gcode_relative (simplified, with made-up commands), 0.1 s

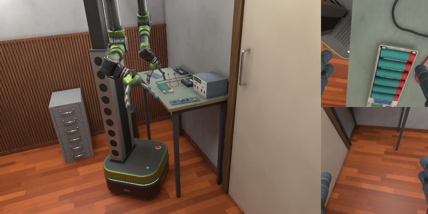R 339 -532 218, 58 -50 -65, -65 -76 0, 126, tips 0 -75 146, 12 74 147, -12 74 147. L 165 185 61, 1 -2 -100, 76 65 0, 123, tips 0 71 146, 12 -69 147, -12 -69 147. Base. Camera 732 -1429 648, -29 85 -43, 95 29 -6

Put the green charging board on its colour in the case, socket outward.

T2 G91 G1 X12.7 Y-12.3 Z1.6 A-2.7 B-1.3 C10.3 S104.0
T2 M100 (thumb) 0.0 -3.4 -0.5
T2 M100 (index) 0.0 3.7 -0.5
T2 M100 (middle) 0.0 3.6 -0.6
